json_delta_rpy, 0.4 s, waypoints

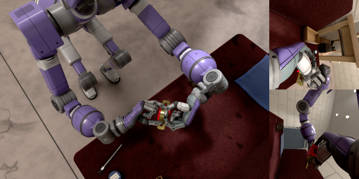R 645 0 168, 74 66 -14, -48 65 59, 24, tips 14 20 124, 16 74 125, 6 45 63, -10 43 56. L 664 -15 201, -55 -83 -5, -69 42 60, 0, tips 18 -36 106, 20 -53 108, 7 -45 62, -10 -44 55. Camera 859 -232 986, -39 24 -89, 61 79 -6

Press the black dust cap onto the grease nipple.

{"right": {"position": {"x": -0.6, "y": 0.7, "z": 0.2}, "rotation": {"roll": -0.1, "pitch": -0.1, "yaw": 0.1}, "grip": 0.09, "thumb": {"thumb_x": -1.3, "thumb_y": 21.0, "thumb_z": -5.0}, "index": {"index_x": 1.6, "index_y": -17.6, "index_z": -3.9}, "middle": {"middle_x": 0.0, "middle_y": 0.0, "middle_z": -0.1}, "ring": {"ring_x": 0.0, "ring_y": 0.1, "ring_z": 0.0}}, "left": {"position": {"x": 1.4, "y": -1.3, "z": 1.5}, "rotation": {"roll": -0.1, "pitch": 0.0, "yaw": 0.0}, "thumb": {"thumb_x": -0.7, "thumb_y": -8.5, "thumb_z": -4.1}, "index": {"index_x": 1.4, "index_y": 10.2, "index_z": -7.2}}}
